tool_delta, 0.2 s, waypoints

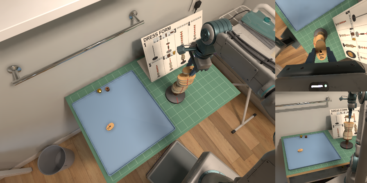R 242 584 352, -1 100 1, -16 -1 99, 35. Camera 893, 1 92 38, 100 -1 0

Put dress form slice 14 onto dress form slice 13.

R500500511500500500465
